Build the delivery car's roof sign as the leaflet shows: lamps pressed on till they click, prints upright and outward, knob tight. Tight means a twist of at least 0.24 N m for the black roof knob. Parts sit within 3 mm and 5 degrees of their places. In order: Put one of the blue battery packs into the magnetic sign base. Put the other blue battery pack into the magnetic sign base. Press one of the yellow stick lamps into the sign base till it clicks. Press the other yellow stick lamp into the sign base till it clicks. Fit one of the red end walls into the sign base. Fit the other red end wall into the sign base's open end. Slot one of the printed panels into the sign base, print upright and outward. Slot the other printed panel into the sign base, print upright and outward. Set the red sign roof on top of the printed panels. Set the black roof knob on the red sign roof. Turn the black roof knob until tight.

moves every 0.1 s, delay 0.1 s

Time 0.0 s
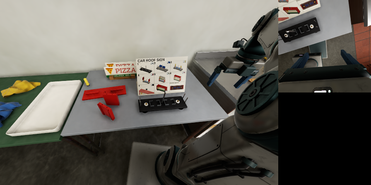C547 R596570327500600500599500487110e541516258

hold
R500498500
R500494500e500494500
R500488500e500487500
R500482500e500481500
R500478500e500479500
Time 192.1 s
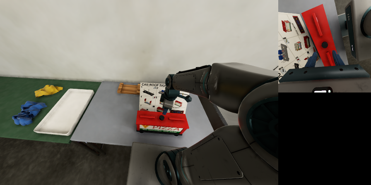C547 R540624329500600500466500406052e541516255

hold
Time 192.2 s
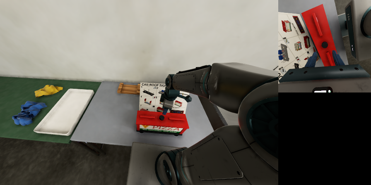C547 R540624329500600500466500406052e541516255

done
